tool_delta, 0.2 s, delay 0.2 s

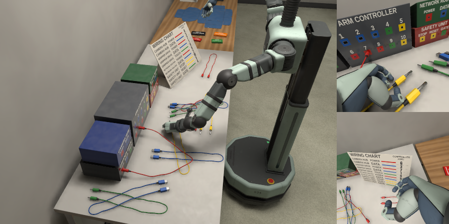R 239 709 1774, -7 53 -84, -56 68 48, 14, tips 14 20 90, 14 58 91, 5 37 62, -8 34 56. L 6 1062 1116, 4 82 57, 100 -1 -6, 12, tips 14 -22 91, 15 -57 91, 5 -37 63, -8 -34 56. Base. Camera 1867, -1 65 76, 100 1 0

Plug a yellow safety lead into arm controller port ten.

R500500500t500500500i500499500m500500501r500500500 L496500505500500500501t500500500i500500500m500500500r500500500 B500500500
